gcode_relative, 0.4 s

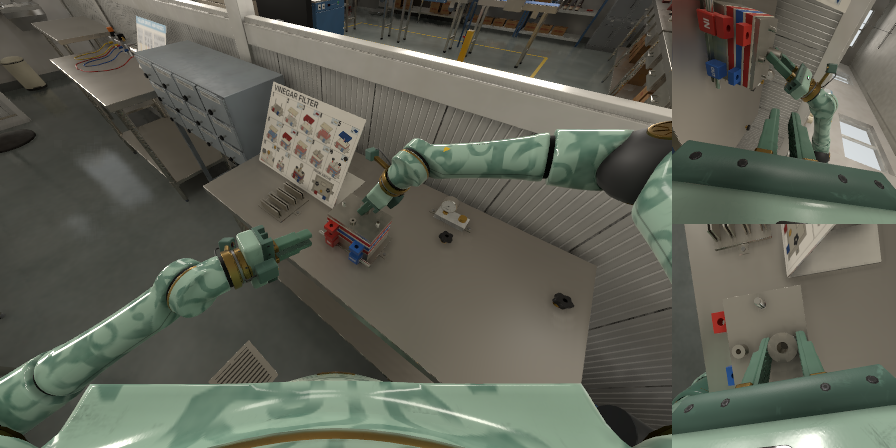R 543 -84 126, 26 36 -90, 81 -59 0, 32. L 375 64 212, 56 -81 -18, 18 -9 98, 13. Base. Head 0 52. Camera 119 1 592, 61 0 -79, 0 -100 0

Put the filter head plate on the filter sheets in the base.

T1 G91 G1 X0.7 Y6.1 Z-10.0 A-0.6 B-0.5 C0.1 S54.8
M100 (base) 0.0 -0.2 -0.1
